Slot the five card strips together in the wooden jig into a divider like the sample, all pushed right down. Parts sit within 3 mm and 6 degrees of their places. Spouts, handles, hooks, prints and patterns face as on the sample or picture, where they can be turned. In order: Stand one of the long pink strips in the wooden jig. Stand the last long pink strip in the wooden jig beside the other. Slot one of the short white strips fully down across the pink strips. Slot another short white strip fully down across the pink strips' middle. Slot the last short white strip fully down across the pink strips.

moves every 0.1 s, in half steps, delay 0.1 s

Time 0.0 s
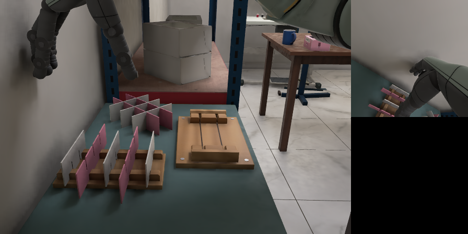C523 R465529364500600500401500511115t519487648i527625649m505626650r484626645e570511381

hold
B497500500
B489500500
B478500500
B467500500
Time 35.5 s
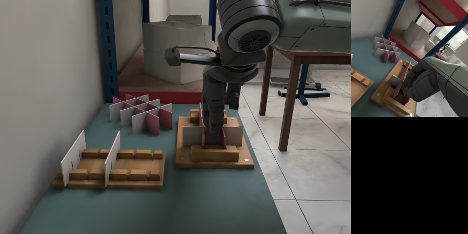C523 R518562388500599511505489599009t519542649i531570650m508569649r486549579e605506369

Rm501503502
hold
Rm501504502
R500504500
R500496500
R496484500499496498500m500504502
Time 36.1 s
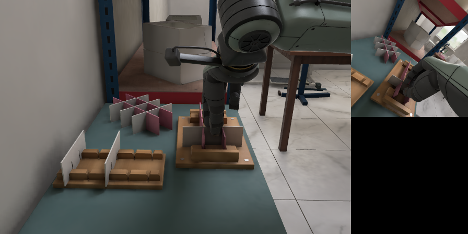C523 R518562387500599511505489599010t519542649i531571650m509571650r486549579e605506369

R488470499499488498500m500503501
R480470494498480501500m500499499
R469482490501470502500
R464492488500464500500m500498499
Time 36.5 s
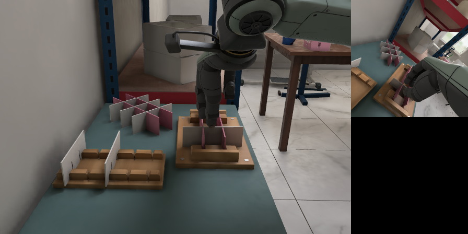C523 R515557387499599510493490599011t519542649i531571650m509573651r486549579e605506369

R461498487500462500500
R460500489501462502500
R462500488498462501500
R462500488498462501500
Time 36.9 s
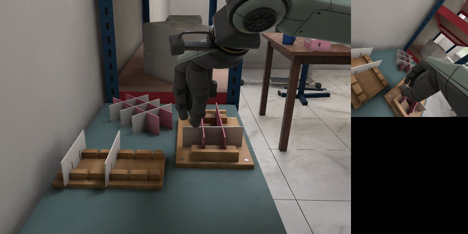C523 R506556384497599510465489593010t519542649i531571650m509571650r486549579e606507369

R461500487501462502500
R461502487501462502500
R459502487498462501500
R462500488498462501500
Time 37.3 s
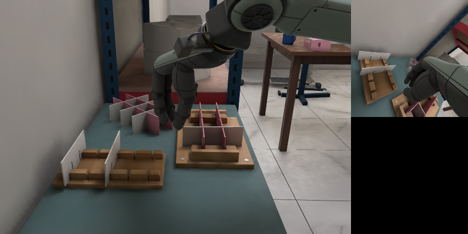C523 R497557381494599509439490579010t519542649i531571650m509571650r486549579e607507370

R462500488499460503500
R461500487499460503500
R459500487498462501500
R460500489500462500500
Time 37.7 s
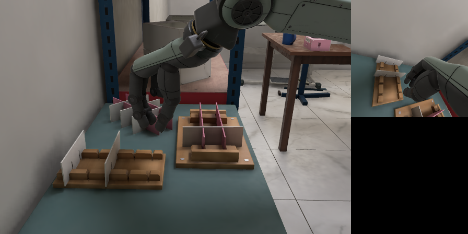C523 R488556378492599506419490557010t519542649i531571650m509571650r486549579e606507371

R460500489499462503500
R459500487499462503500
R462500488498462501500
R462502488498464501500
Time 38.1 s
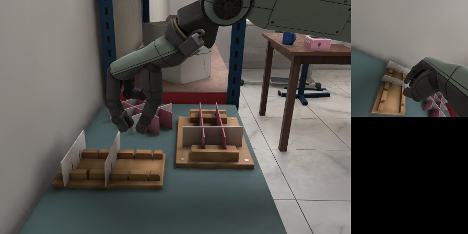C523 R479557375490599504406490531010t519542649i531571650m509571650r486549579e601505373

R465506489498466501500
R473508492500472500500
R481508496500480500500
R488504497498488501500
